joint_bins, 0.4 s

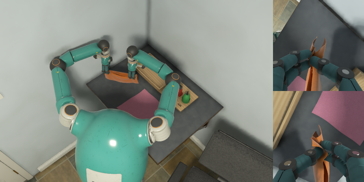R joints 101 34 -59 82 -95 101 74, 521 -17 167, 0 0 -100, -100 9 0, 0, tips 0 0 143, 12 12 146, -12 13 145. L joints 104 57 -72 89 -85 91 51, 544 165 167, 0 0 -100, 100 -8 0, 0, tips 0 -7 141, 12 -21 145, -12 -21 146. Torso joints 433. Base. Camera -501 -239 1550, 54 11 -83, 17 -99 -2

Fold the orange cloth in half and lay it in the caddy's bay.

140 97 122 98 126 125 117 0 128 128 128 128 128 128 128 128 128 121 161 126 148 134 123 129 1 128 128 128 128 128 128 128 128 128 128 130 113 113
